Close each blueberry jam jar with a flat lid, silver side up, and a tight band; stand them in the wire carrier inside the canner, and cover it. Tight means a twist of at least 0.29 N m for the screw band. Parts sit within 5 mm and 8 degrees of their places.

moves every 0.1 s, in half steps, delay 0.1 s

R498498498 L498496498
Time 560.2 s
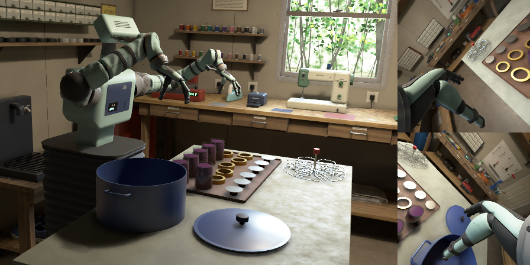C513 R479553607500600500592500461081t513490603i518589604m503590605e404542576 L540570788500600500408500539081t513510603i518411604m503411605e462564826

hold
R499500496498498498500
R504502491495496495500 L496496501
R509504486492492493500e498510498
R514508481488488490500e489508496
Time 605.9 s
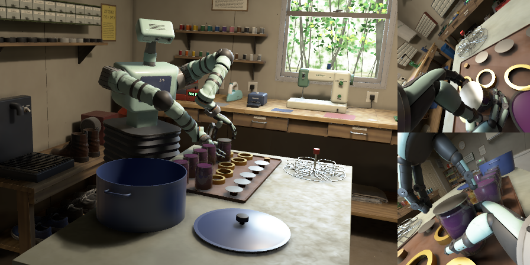C513 R535631723589534470468500405072t513497605i520580606m505584605e460573724 L533611724500600500401500486077t513506604i520416605m505416605e530524778

Ri500495500m500495500 L528446514500462500500t500504499i500496499m500495500
Rm500495500 L544486521500442500500
Ri500496500m500495500 L552518523500432500500
Ri500501500m500495500 L555538525502430500500i500499500
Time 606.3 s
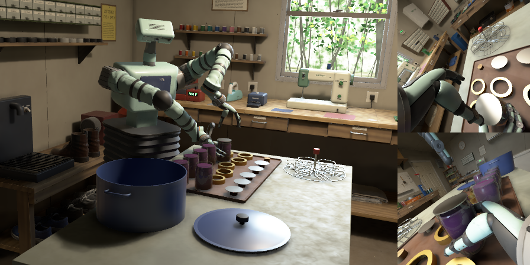C513 R535631723589534470468500405070t513494605i520576605m505578605e460573724 L539600727500600499409500458081t513509604i520412604m505412605e530519781

Ri500501500m500495500 L553546525502432500500
Rt500503501i500499500m500499500 L551548526500432498500
Rt500505501i500497500 L551556526500434498500
L546566525500440500500
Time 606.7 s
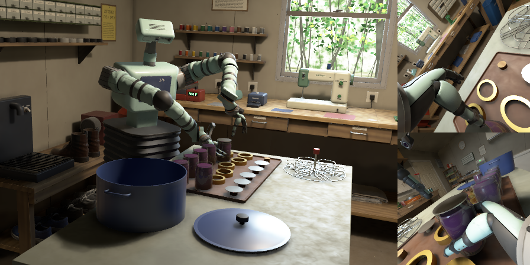C513 R535631723589534470468500405069t513494605i520575605m505575605e460573723 L551610732500600500444500417081t513510603i520411604m505411605e534531778

Rm500498500 L532570517500456500500
Rt500502500 L517566511500474498500
Rt500501500 L505546505500490498500
L501526504500498498500
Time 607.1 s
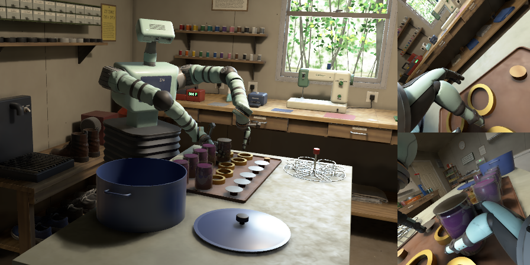C513 R535631723589534470468500405066t513497605i520574605m506576605e460573723 L559626736499600500476500403081t513510603i520411604m505411605e536548776

Rt499501500i500497500m500497499 L497510503
hold
Rt500502500
Rm500497500
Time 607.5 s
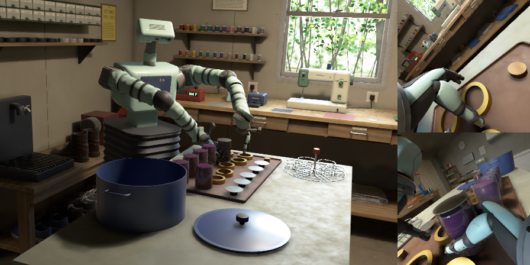C513 R535631723589534470468500405064t513497605i520573605m506575605e460573724 L560630736500600500477500403081t513510603i520411604m505411605e536551775

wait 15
Rt499500500
hold
hold
hold
hold
hold
hold
Rt500501500
hold
hold
hold
Rt500503501i499497500m500496500 L498514502t500496501i500504501m500505500
Rt500512502i499493500m500492499 L499530504t500491502i500505501m500503500
Rt501523501i499488499m499487498 L499530504t500497501i500504501
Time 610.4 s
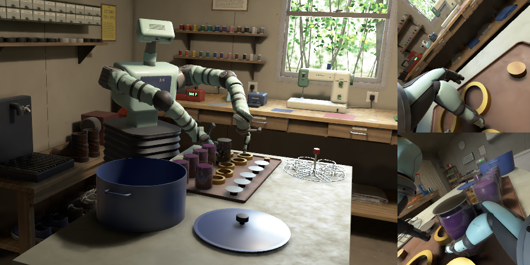C513 R535631723589534470468500405063t513498605i520573605m506575605e460573724 L560631736500600500477500403081t513509603i520412605m505412605e536552775

Rt501526500i499486499m499486498 L497522503t500495501i500502501m500501500
Rt501525499i499485499m499484497 L497510503t500488501i500506501m500506500
Ri499485499 Lt500496500i500504500m500505500
Rm500483497 Lt500503499i500500499m500505500
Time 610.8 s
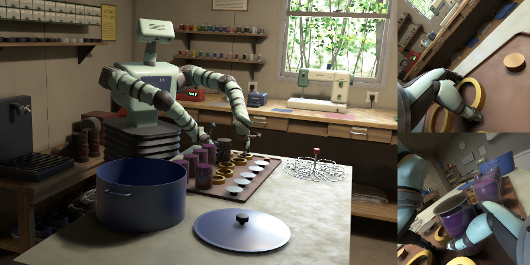C513 R535631723589534470468500405057t513503605i520572605m505574605e460573724 L560637736500600500477500403073t513502605i520417606m505416605e535557774

Lt500499500i500499500m500502500
Lt501485501i499505501m500506500
Lt501473500i499512502m500513500
Lt501472498i499514501m500516499
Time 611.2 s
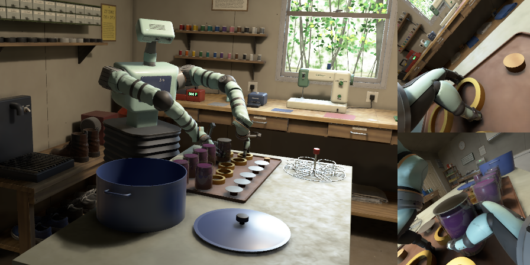C513 R535631723589534470468500405056t513504605i520571605m506573605e460573724 L560637736500600500477500403069t513500605i520418606m505419605e535557774

L497492503
L496472501i499513501
L496446501500498500500
L492416500500490500500
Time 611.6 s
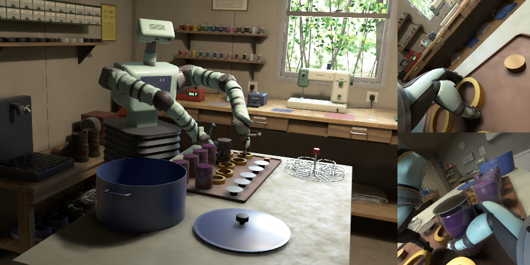C513 R535631723589534470468500405056t513503605i520571605m506573605e460573724 L560635736500600500477500403066t513498605i520420606m505420605e535555775

L485394497500480500500
L467400491500456500500
L453420484500434500500
L448440479500426502500
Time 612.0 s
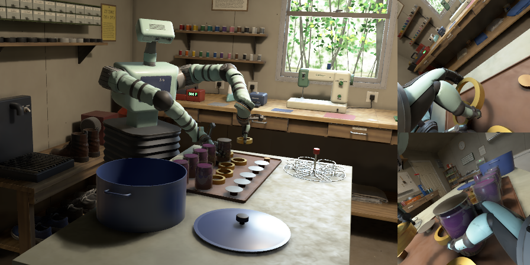C513 R535631723589534470468500405056t513503605i520571605m506573605e460573724 L557615735501600499496500400066t513498605i520420606m505420605e535542776

L446456479500422502500
L446462479500422502500
L447464481500422502500
L445468483500422502500
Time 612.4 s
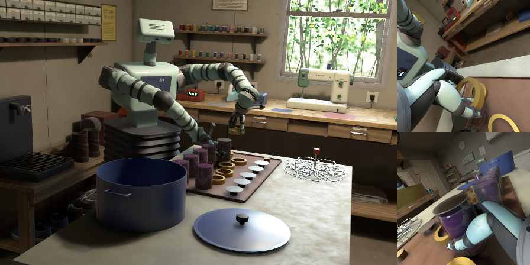C513 R535631723589534470468500405056t513503605i520571605m506573605e460573724 L546604729501600500551499414066t513498605i520420606m505420605e533541774

L447476483500424502500
L456504485500436502500
L465532489500450502500
L478536495498472502500
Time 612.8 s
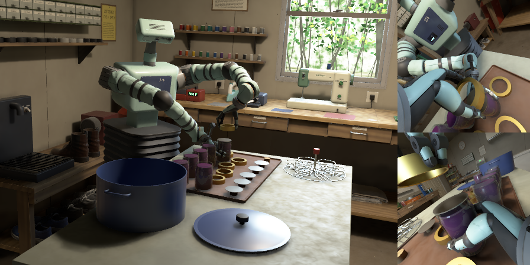C513 R535631723589534470468500405056t513503605i520571605m506573605e460573724 L536601725501600501588500453066t513498605i520420606m505420605e540541780

L489530498498490500500t499473498
L494516501
hold
hold
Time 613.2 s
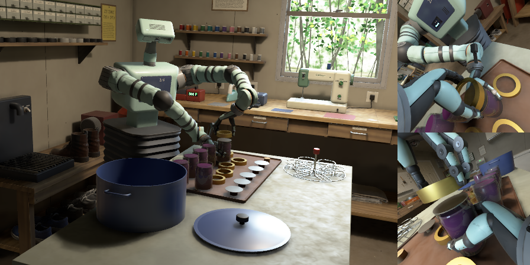C513 R535631723589534470468500405056t513503605i520571605m506573605e460573724 L533608724501600500594500465066t512498605i520420606m505420605e542545782

hold
hold
L498512502
L498524502t502474498
L498522502
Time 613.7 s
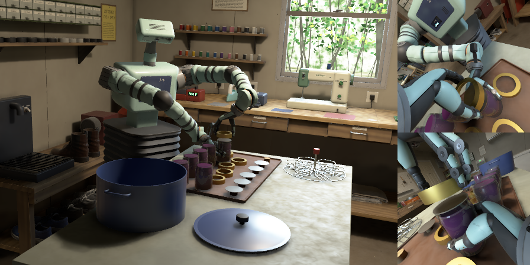C513 R535631723589534470468500405056t513503605i520571605m506573605e460573724 L533609724500600500594500465066t512498605i520420606m505420605e542546782

L497516503500500500500
L497512503
L497510503500504500500
L497504503500528500500
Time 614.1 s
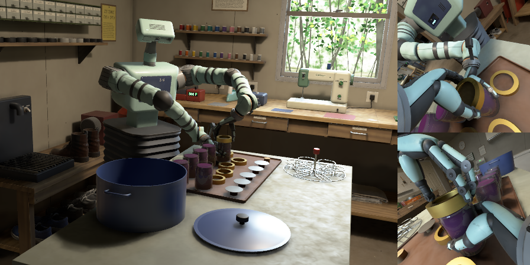C513 R535631723589534470468500405056t513503605i520571605m506573605e460573724 L533614724500600500594500465066t512498605i520420606m505420605e542549781

L498500500500554498500
L496500501500580498500
L496500501500600498500
L496500501500606498500
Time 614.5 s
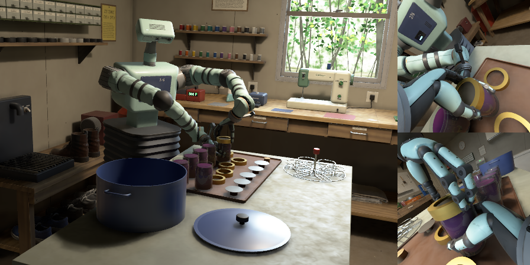C513 R535631723589534470468500405056t513503605i520571605m506573605e460573724 L533615724500600500574500432066t513499605i520420606m505420605e534550773

L496500501500608498500
L498500500500608498500
L498500502500608498500
L498500502500608498500
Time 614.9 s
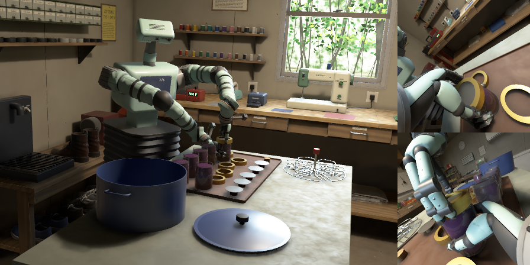C513 R535631723589534470468500405056t513503605i520571605m506573605e460573724 L533615724499600500501500400066t513498605i520420606m505420605e524545767

L498500500500608498500
L498500500498606498500
L498498502498606500500
L498498502500606500500
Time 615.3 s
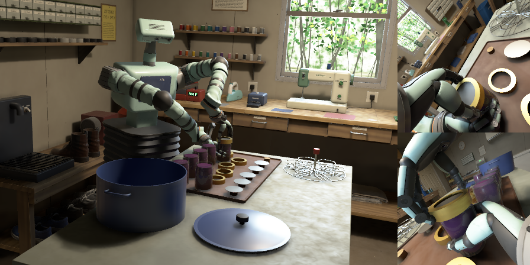C513 R535631723589534470468500405056t513503605i520571605m506573605e460573724 L533615724500600500427500432066t513499605i520420606m505421605e524533770

L498500502500606500500
L498500502498606502500
L498498502498606502500t500472498i499511501
L498498502500606500500
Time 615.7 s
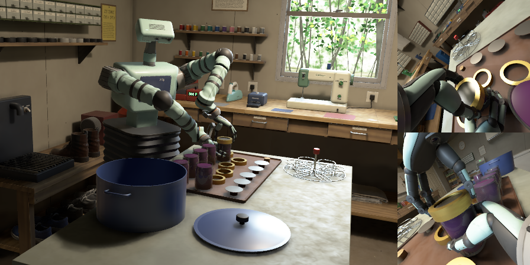C513 R535631723589534470468500405056t513503605i520571605m506573605e460573724 L533615724500600500400500508066t513499605i520421606m505421605e531524779

L498500502500606500500
L498500502500606502500
L500498502500602502500t499479500i499508501m501511500
L500498502498588502500t500493500i500503500m500504500e545516556
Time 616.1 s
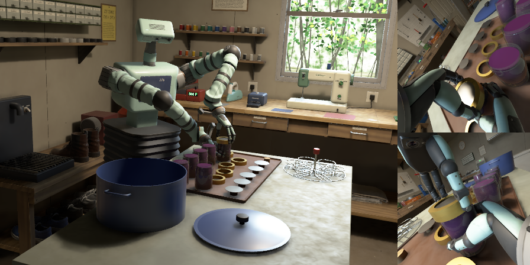C513 R535631723589534470468500405056t513503605i520571605m506573605e460573724 L532616724501600500438500579066t513499605i520421606m505421605e541521792

L500498502498568502500t500501500i500499500m500499500e531518536
L500498500500538502500t500501500i500499500m500499500
Lt500502500i500498500m500498500
Lt500502500m500498500
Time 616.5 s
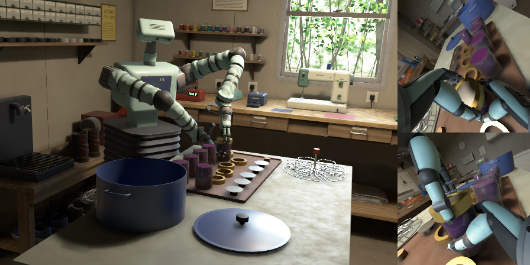C513 R535631723589534470468500405056t513503605i520571605m506573605e460573724 L533616724500600500485500599070t513501605i520419606m505419605e547523800

Lt500506500i500496500m500494500
Lt500508499i500495499m500493500
L498496502500496500500i500495499m501494500
L498484500500472500500
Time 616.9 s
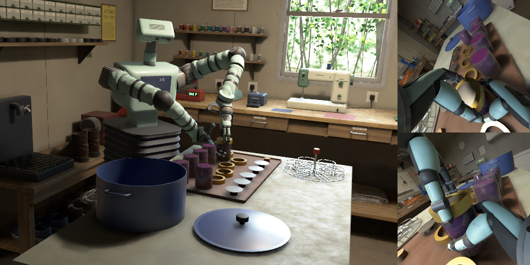C513 R535631723589534470468500405056t513503605i520571605m506573605e460573724 L533616724500600500486500599081t513507604i520415605m505414605e547522800

L498472500500444500500
L496478501500420500500
L496490499500402500500
L496496499500394498500
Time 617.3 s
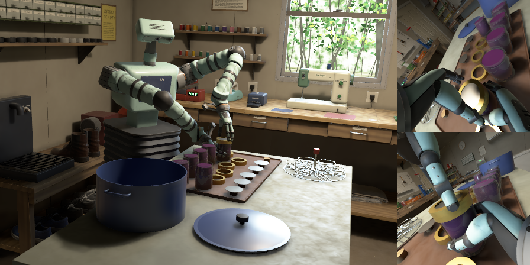C513 R535631723589534470468500405056t513503605i520571605m506573605e460573724 L533612724499600500449499586081t513510603i520411605m506411605e545521797

L496498501502394498500
L496498501502392498500
Rt502522499m498485497 L496496501502392498500
L496498501502392500500
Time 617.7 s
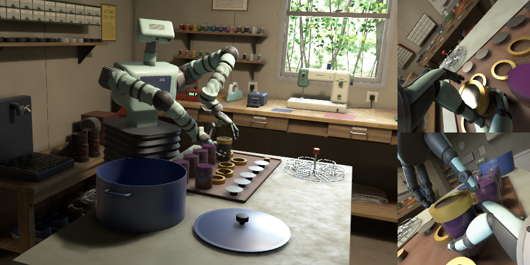C513 R535631723589534470468500405056t513503605i520571605m506573605e460573724 L533612724499600499402499521081t513510603i520412605m506411605e535522783

L496498501502392500500
L496498501502394498500
L496498501500394498500
L496496501500394500500
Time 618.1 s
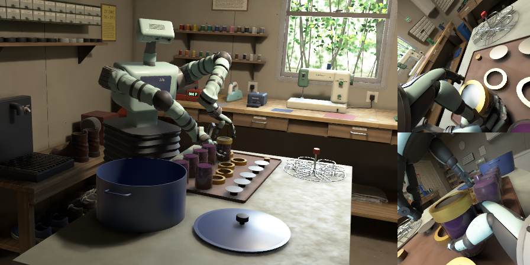C513 R535631723589534470468500405056t513503605i520570605m505573605e460573724 L533612724500600500419500442081t513510603i520412605m506411605e526530773

L498498500500396500500
L498498500500396500500
L498498502500396500500
L498498502500394500500
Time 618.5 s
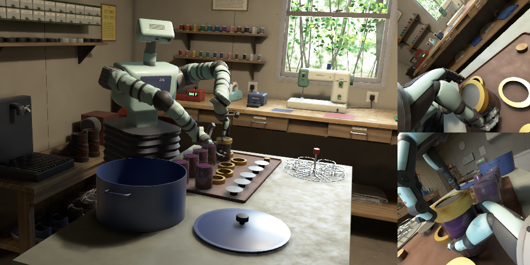C513 R535631723589534470468500405056t513503605i520570605m505573605e460573724 L533612724500600500488500401081t513510603i520412605m506411605e524540768

L499498504500394500500
L499498504500396500500
L499498504500398500500
L499496504500412500500
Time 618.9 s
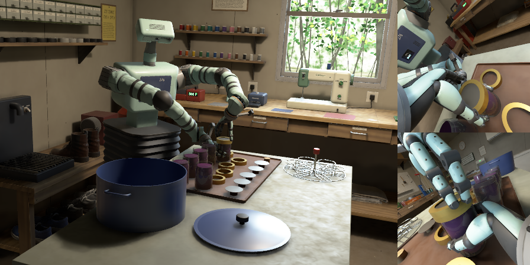C513 R535631723589534470468500405056t513503605i520570605m505573605e460573724 L533612724500600500564500424081t513510603i520412605m506411605e531548772

L499496504498434500500
L498496502498464500500
hold
hold
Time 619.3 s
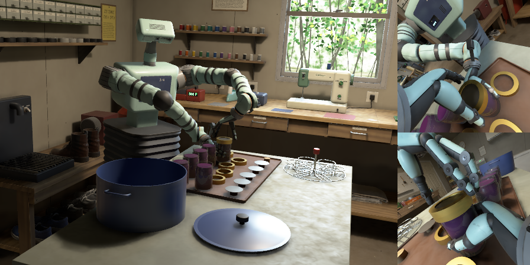C513 R535631723589534470468500405056t513503605i520571605m505573605e460573724 L533612724500600501594500465081t513510603i520412605m506411605e542549781

L496498501498500500500
hold
Rt501521500m500485497
hold
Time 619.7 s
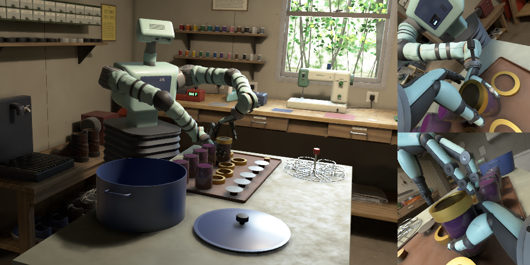C513 R535631723589534470468500405056t513503605i520570605m505573605e460573724 L533612724500600500594500466081t513510603i520412605m506411605e542549782

hold
L495506503t500496501i500505501m500505500
L495514503
L494514501t500494501i500505500m500505500
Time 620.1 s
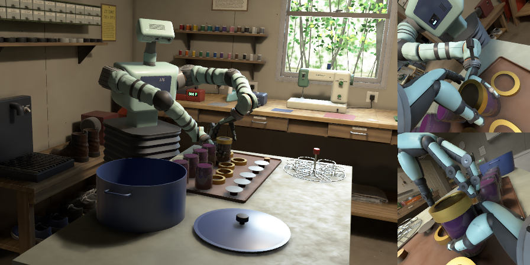C513 R535631723589534470468500405056t513503605i520570605m505573605e460573724 L533613724500600500594500466081t513508604i520415605m506413605e542549782

L496510501t500494500i500504500m500505500
Lt499495500i500504500m500505500
Lt499495500i500505500m500505500
L497498503t500501500m500505500
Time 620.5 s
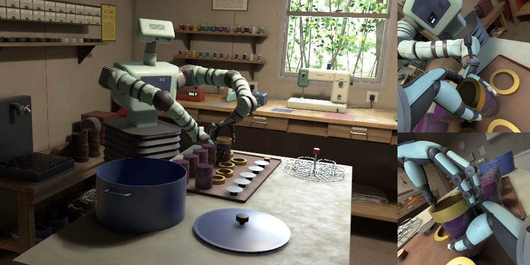C513 R535631723589534470468500405056t513503605i520570605m505573605e460573724 L533616724500600500594500465071t513502604i520420605m506419605e542551781

Lt500501500i500499500m500505500
Lt500488501i500504501
L498496500500504498500t501476501i499509501m500508500
L496496501500528498500t501467498i499515500m500512499
L497498503500556500500t501470498m500514499
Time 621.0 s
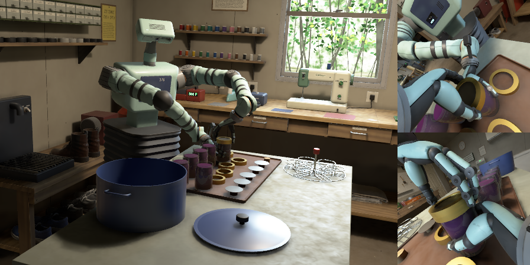C513 R535631723589534470468500405056t513503605i520570605m505573605e460573724 L533616724500600500592500461067t513500605i520421606m505421605e542551781

L494498501500580500500
L494498501500600498500
L494498501500606498500
L494498501502606498500
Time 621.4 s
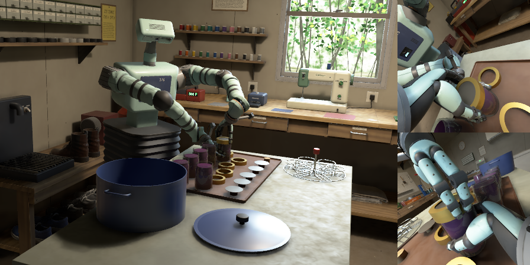C513 R535631723589534470468500405056t513502605i520570605m505572605e460573724 L533616724500600499550499413066t514499605i520421605m505421605e531550771

L497496503502608498500
L497496503500608498500
L497498503500608498500
L498496502500608500500
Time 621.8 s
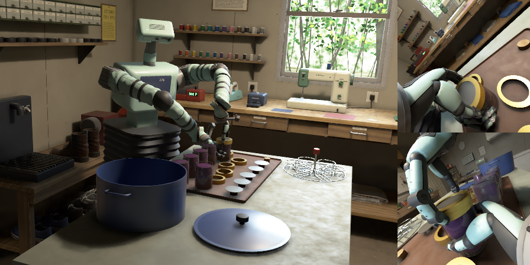C513 R535631723589534470468500405056t513502605i520570605m505572605e460573724 L533616724500600500470500405066t514499605i520421605m505421605e524542768

L498496502500606500500t499472498i499515501
L498498502500606500500
L498496502500606500500
Rt500522499i500487499 L498496502500606500500
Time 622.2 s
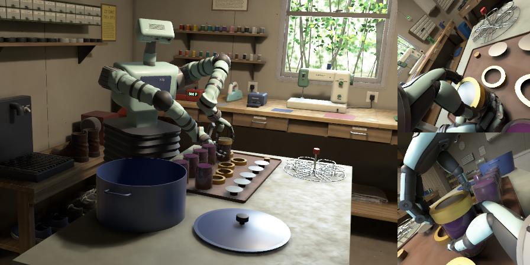C513 R535631723589534470468500405056t513502605i520570605m505572605e460573724 L533616724500600500409500458066t513499605i520421606m505421605e527531772

L498498502498604500500
L498498502498604500500
L500496502500606500500
L500496500500606502500
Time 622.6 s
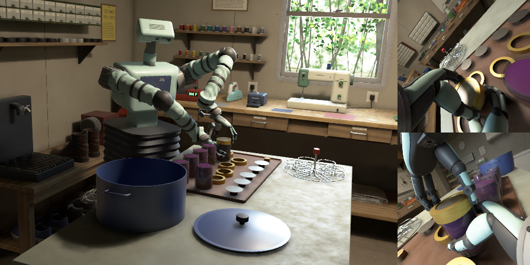C513 R535631723589534470468500405056t513503605i521570605m505572605e460573724 L533616724500600500408500539066t512499605i521421606m505421605e534523782

L500498500500604502500
L500498502498602500500
L500496502498588500500e540516551
L500496500500566502500e526514533
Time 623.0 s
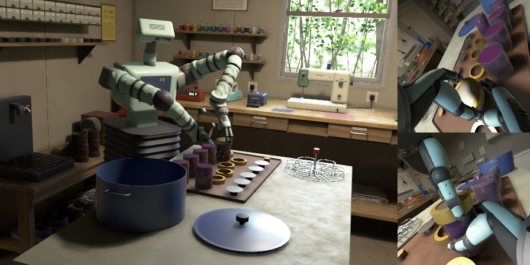C513 R535631723589534470468500405056t513503605i521570605m505573605e460573724 L533616724501600500463500593066t514499605i520421606m505421605e545522795

L498496498500538502500
Lt493472497
L496498501498504500500t490472497
hold
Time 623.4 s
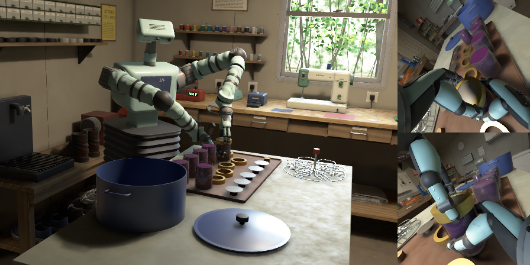C513 R535631723589534469467500406055t514503605i521570605m505572605e460573724 L533616724500600500485500599065t520499605i518421605m503422605e548524800

Lt488472497
Rt498516500i499490499m500489498 Lt492479499i501512500m502510499
Rt499505501i500497500m500496500 Lt497493501i501504501m501503500
Rt500499500i500501500m500501500 Lt501500500i500499500m500499500
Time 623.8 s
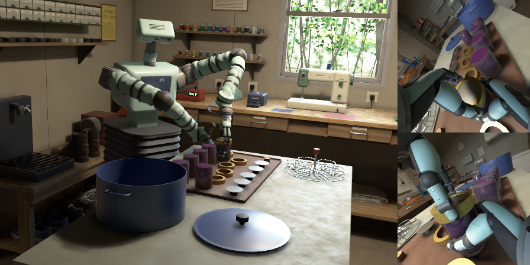C513 R535631723589534469467500406056t514503605i521570605m505573605e460573724 L533616724500600499485501599066t519499605i518420605m503422605e548524801

Rt500499500i500501500 Lt501501500i500499500m500499500
Rt500499500i500501500m500501500 Lt501501500i500498500m500498500
Rt500499500i500501500m500501500 Lt500502500i500498500m500498500
Rt500495500i500507500m500506500 Lt499505500i500498501m501494500
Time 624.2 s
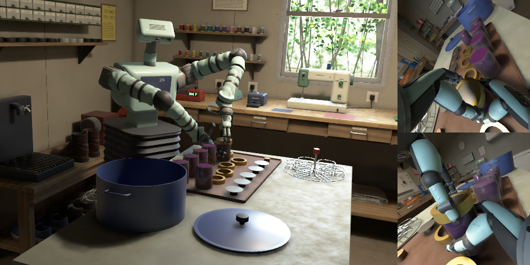C513 R535631723589534470468500405061t514500605i521573605m505575605e460573724 L533616724500600499486501599071t519502605i518418605m503420605e548524801

Rt500489499i499516500m500513500 Lt496508499i501496500m502492500
Rt500488498i499515499m500513500 Lt495506499i501496499
Rt500493498i499508499m500508500 Li501497499
Rt499500500 Lt497500500m501499500
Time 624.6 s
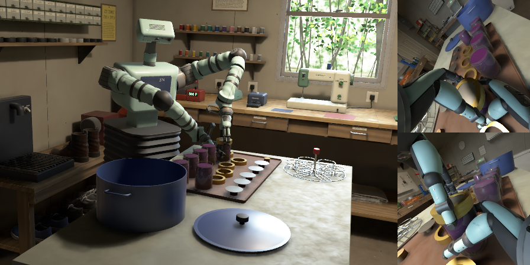C513 R535631723589534470468500405081t513489603i520589604m505588605e460573723 L533616724500600499486501599081t515510604i519414605m504412606e548524801

Li501497499
hold
Lt499500500
R492496502 L498492500
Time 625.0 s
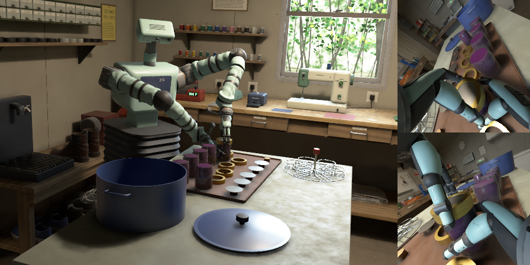C513 R535631723589534470468500405081t513490603i520588604m505589605e460573723 L533616724500600499486500599081t513509604i520413605m505411606e548524801

R473496508 L498472500i500499500
R452496517 L502452502502496500500t500498501i500502501m500502500
R433496523 L518446500502476500500t500497501i500502501m500501500e488466511
R422498525500506498500 L538454498500456500500t500488503i500506502m500506501
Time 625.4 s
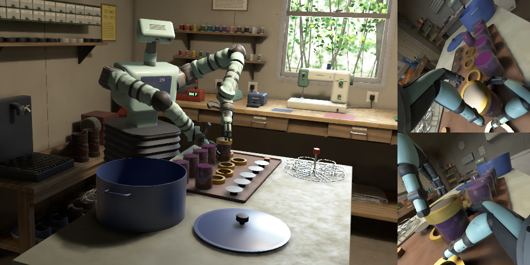C513 R528631726589535471468500405081t513490604i520588604m505589605e458573721 L534610724500600500482500598081t513509604i520413605m505412605e546519802

R420500528500524498500 L554484496500444500500t500499500i500501500m500500499
R426500528498540500500e487560515 L565512496500436500500t500490502i500504501m500505500
R446500524500540500500e530498543 L567526496500432498500t500504499i500498499m500500499
R463498518500534500500e554448558 L567530496502432498500t500496500i500498499m500503500
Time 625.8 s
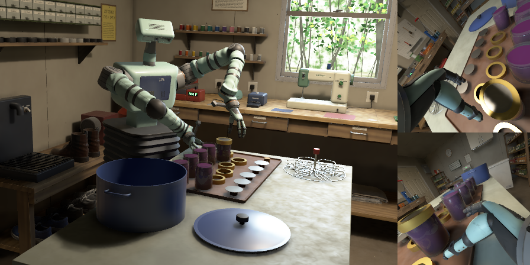C513 R511632731581535454450501413081t513491604i520588604m505589605e454582719 L547608724499600500441499581071t513501606i520419607m505416605e546519802

R477494509498522500500e536460541 L567530496500434498500t500505499i500495498m500499500
Re512490516 L565530496500434498500i500496499
R494496501 L563532496500432498500
L562532495500432498500
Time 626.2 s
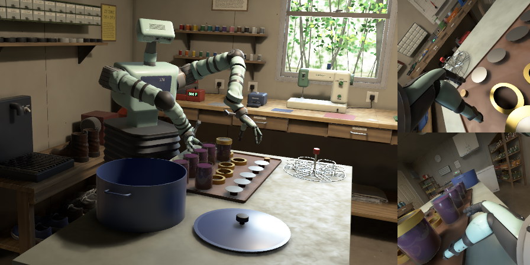C513 R507631732575534444440500420081t513491604i520588604m505589605e461574727 L562616723499600500409499541076t513505605i519418606m505416605e545525793

L562532495502434498500
L561536497502438498500
L547542498500452498500
L531544499499468496500
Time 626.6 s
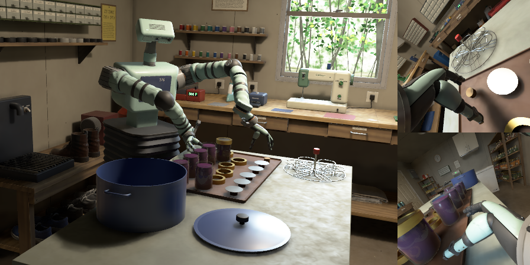C513 R507631732575534444440500420081t513491604i520588604m505589605e462574727 L576624722499600500400499494078t513506605i520416606m505416605e542537784

L513526501499484496500
hold
L496498501
hold
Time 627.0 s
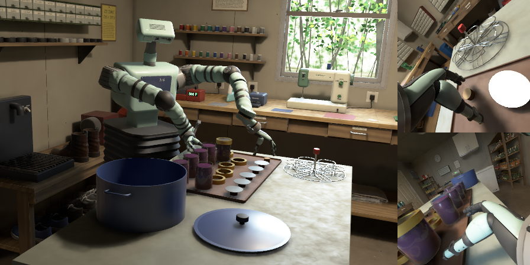C513 R507631732575534443440500420081t513491604i520588604m505589605e462573727 L579629721500600500401500483078t513506605i520416606m505416605e540545780

B501499500
B505492501
B513480503
B521469504
